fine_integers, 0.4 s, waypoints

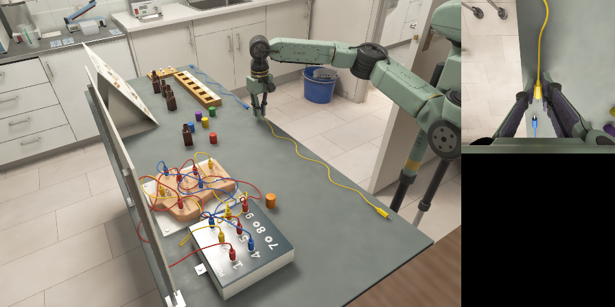R 476 -557 40, 0 1 -100, 100 -2 0, 13. Base. Camera 1032 283 611, -35 -71 -60, -87 49 -7
47576,-55723,3972,-22330,-21991,-175,1308,0,0,0

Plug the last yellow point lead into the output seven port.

50363,-46701,15129,-23146,-19298,-2196,1164,-4,-15,-1
